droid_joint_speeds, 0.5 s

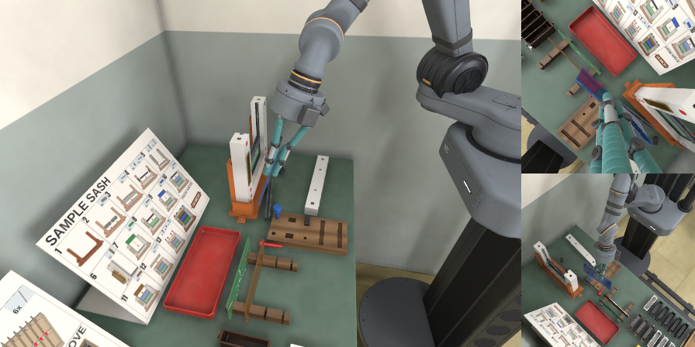R joints 43 -62 20 122 13 21 -89, 553 56 1027, 31 21 -93, 95 -10 30, 9. Torso joints 825. Base. Camera 478 600 1468, 14 -76 -64, -99 -15 -3

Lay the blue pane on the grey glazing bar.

[-0.36, 0.84, 0.26, -1.29, -1.07, 1.95, -0.60, 1.00, 0.000, 0.000, 0.000, 0.000]
